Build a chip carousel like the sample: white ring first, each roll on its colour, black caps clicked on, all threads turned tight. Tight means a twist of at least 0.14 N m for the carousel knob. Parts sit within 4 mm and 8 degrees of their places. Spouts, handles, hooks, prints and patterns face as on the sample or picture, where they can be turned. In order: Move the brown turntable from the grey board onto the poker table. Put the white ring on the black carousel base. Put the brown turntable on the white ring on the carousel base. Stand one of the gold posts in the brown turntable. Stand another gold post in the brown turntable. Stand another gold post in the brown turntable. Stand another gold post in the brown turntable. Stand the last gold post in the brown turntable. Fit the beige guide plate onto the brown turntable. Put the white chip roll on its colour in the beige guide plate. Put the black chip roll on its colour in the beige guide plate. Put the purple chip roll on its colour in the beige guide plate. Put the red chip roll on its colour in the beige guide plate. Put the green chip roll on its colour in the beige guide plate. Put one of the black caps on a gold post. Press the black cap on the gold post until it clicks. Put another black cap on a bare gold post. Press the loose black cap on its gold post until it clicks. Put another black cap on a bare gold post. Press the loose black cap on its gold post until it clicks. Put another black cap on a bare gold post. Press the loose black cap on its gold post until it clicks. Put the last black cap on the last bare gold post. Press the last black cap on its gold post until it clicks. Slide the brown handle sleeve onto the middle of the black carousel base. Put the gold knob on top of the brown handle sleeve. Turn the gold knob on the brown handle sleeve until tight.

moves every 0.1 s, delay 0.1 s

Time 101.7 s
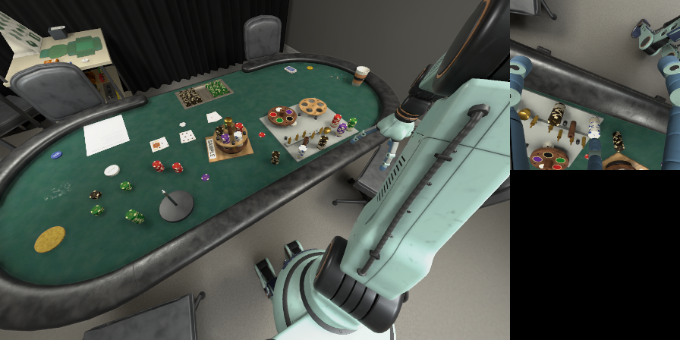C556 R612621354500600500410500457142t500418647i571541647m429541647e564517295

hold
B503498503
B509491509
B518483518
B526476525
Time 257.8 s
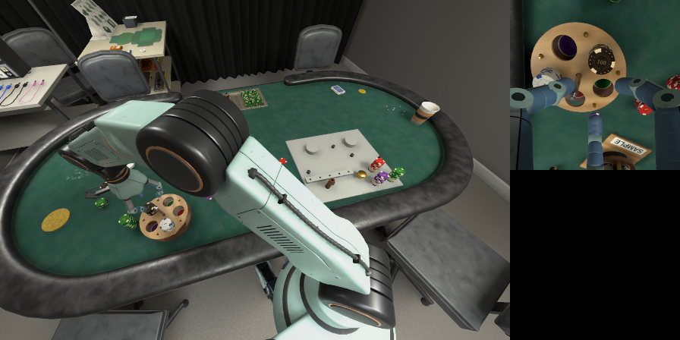C556 R412634313498600499501501600052t500466647i529517647m470517647e488534286

R554502510
R554503509
R554503509
R553503509
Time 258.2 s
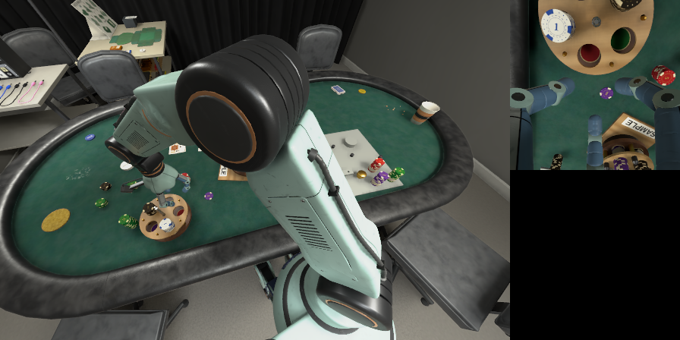C556 R435635317498600499501501600052t500466647i529517647m470517647e503524286

R554503510
R553503509
R554503509
R553503509
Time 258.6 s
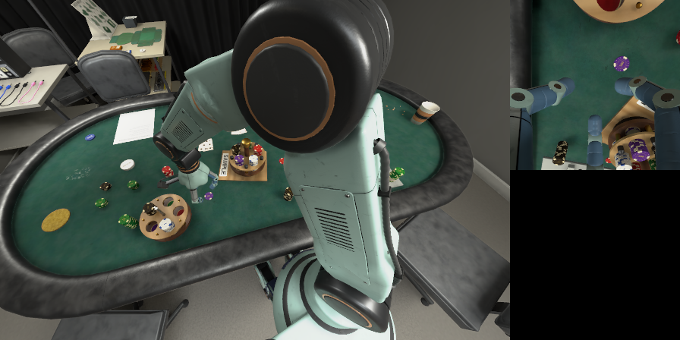C556 R456636320498600499501501600052t500466647i529517647m470517647e513518285

R553503510
R553503509
R553503509
R554503509
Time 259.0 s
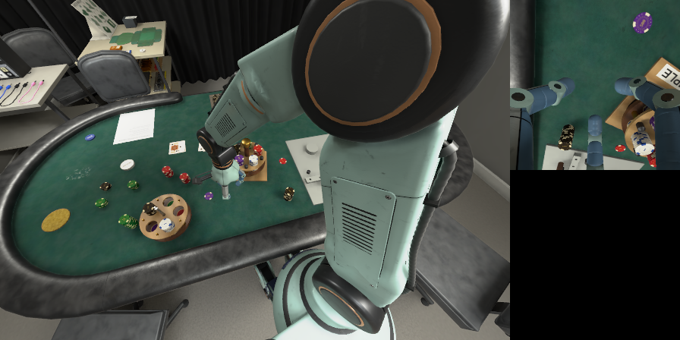C556 R482638324498600499501501600052t500466647i529517647m470517647e526512282

R555503510
R553503510501500499500
R553503509
R553503509
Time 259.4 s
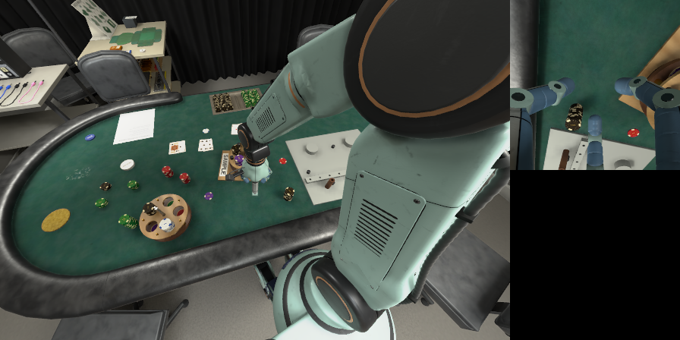C556 R505639328498600499501501600052t500466647i529517647m470517647e534510280

R555503510
R554503510
R554504509
R554504510
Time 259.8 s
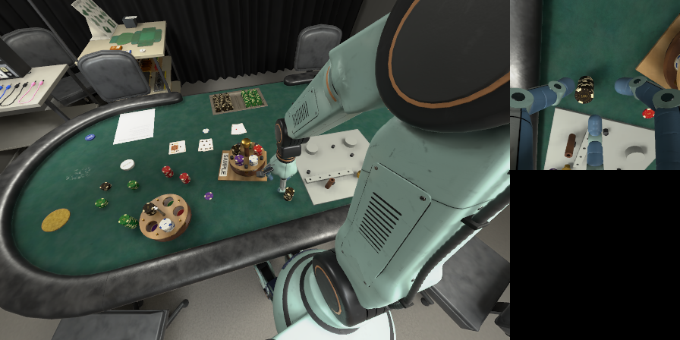C556 R529641332498600500501500600052t500466647i529517647m470517647e538510280

R555504510
R554503510
R554503510
R555504510
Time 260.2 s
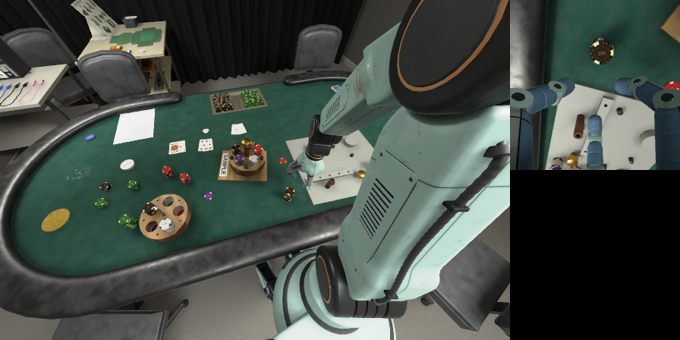C556 R552642335499600500501500600052t500466647i529517647m470517647e544511285

R554504510
R554504510
R553504510
R554503510
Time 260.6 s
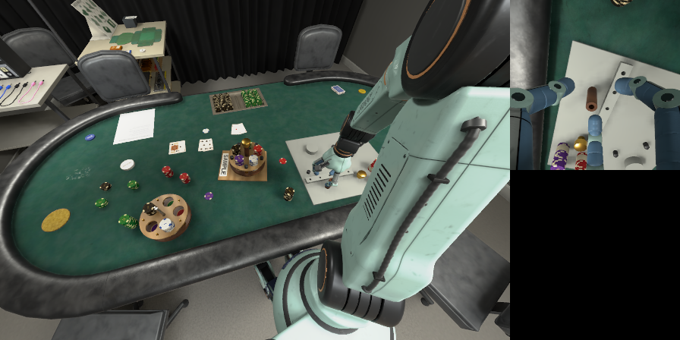C556 R576644339499600500501500600052t500466647i529517647m470517647e552514292

R555503510
R555504510
R555505510
R555504510
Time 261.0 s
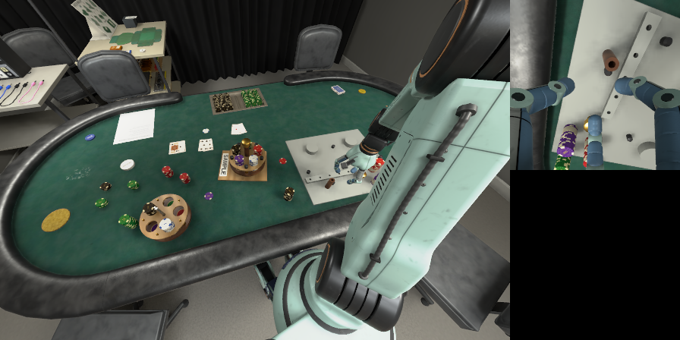C556 R599645343499600500501500600052t500466647i529517647m470517647e564519299

R554504510
R553504509
R553504509
R551504509
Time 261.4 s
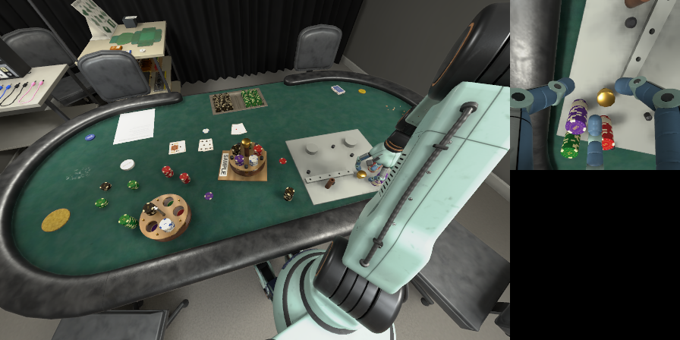C556 R623646347499600499501501600052t500466647i529517647m470517647e578527304

R545505508
R537505506
R526506505
R516506503
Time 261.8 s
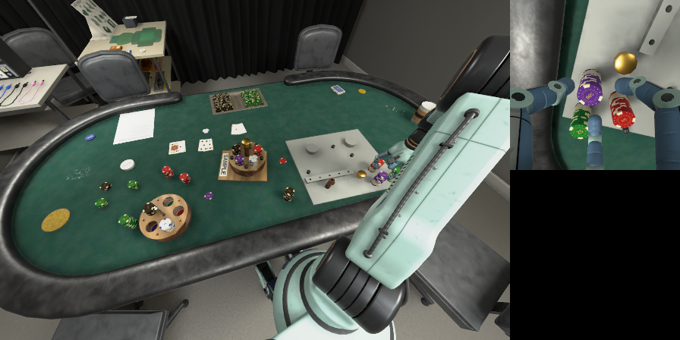C556 R641649350499600499501501600052t500466647i529517647m470517647e588535307

R507504501
R502501500
hold
hold
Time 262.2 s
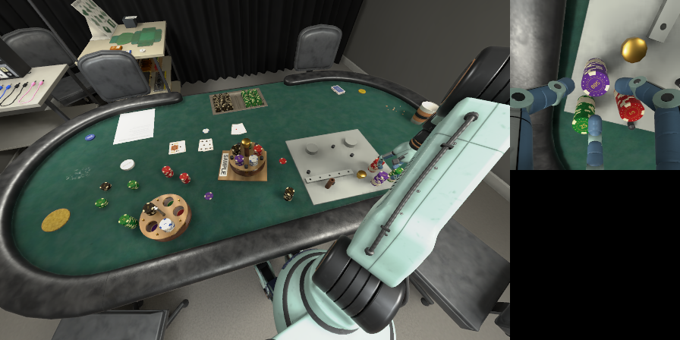C556 R644650350500600500501500600052t500466647i529517647m470517647e590536307

R500509500500503500500
R500518500500505500500
R499521501500504500500
R499519501
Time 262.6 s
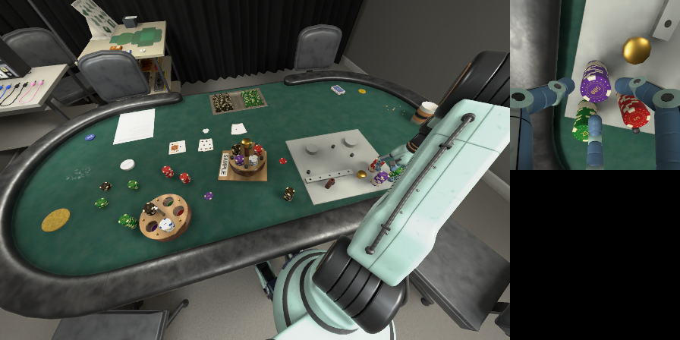C556 R644656350500600500506500600052t500466647i529517647m470517647e591539309

R500516500
R500513499
R500508500
hold
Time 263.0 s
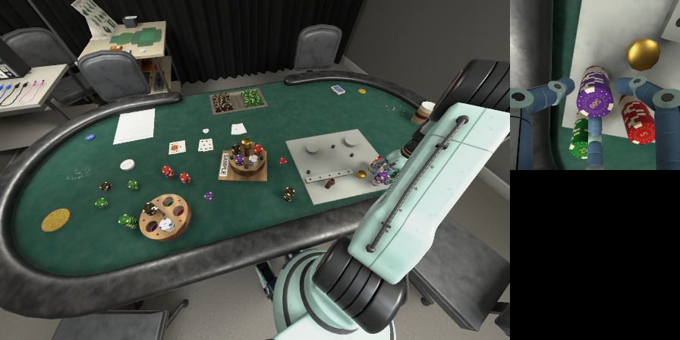C556 R644661350500600500506500600052t500466647i529517647m470517647e593542311

hold
Rt500506500i494497500m505497500
Rt500512500i489494500m511494500
Rt500510500i493496500m508495500
Rt500509497i489493496m511493496
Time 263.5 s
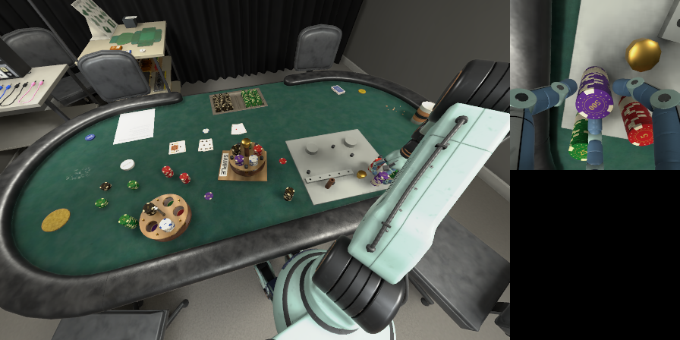C556 R644661350500600500506500600043t500471647i525515647m474515647e593542311

Rt500519490i475485485m524486486
Rt500529483i464479473m535479474
R500498500t500530483i464479472m536480473
R500493500i464479472m536480473
R500487500
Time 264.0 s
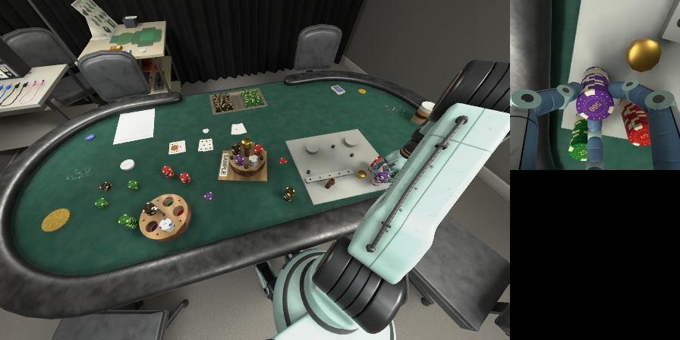C556 R644661350500600500506500600033t500476645i521513646m478513646e593541311

R500481500
R500478500
R500480500
R500485500
